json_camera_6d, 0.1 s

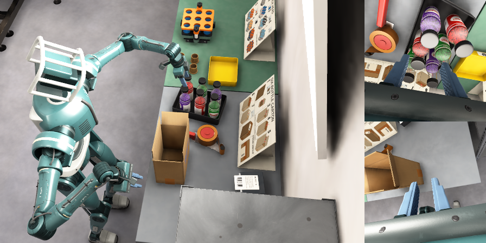R -176 242 1655, 53 28 80, -10 96 -27, 24. L 17 -214 2112, 30 59 75, 14 -80 58, 56. Base. Camera 2703, -2 -59 -81
{"right": {"position": [-0.176, 0.242, 1.655], "rotation": [0.841, -0.063, -0.538, -0.099, 0.959, -0.267], "gripper": 0.024}, "left": {"position": [0.017, -0.214, 2.112], "rotation": [-0.945, 0.069, 0.319, 0.137, -0.803, 0.581], "gripper": 0.056}, "base": [0.000, 0.000, 0.000]}

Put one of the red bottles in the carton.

{"right": {"position": [-0.172, 0.244, 1.656], "rotation": [0.843, -0.060, -0.535, -0.100, 0.959, -0.266], "gripper": 0.024}, "left": {"position": [0.020, -0.213, 2.113], "rotation": [-0.947, 0.066, 0.315, 0.137, -0.803, 0.580], "gripper": 0.056}, "base": [0.042, -0.004, -0.001]}
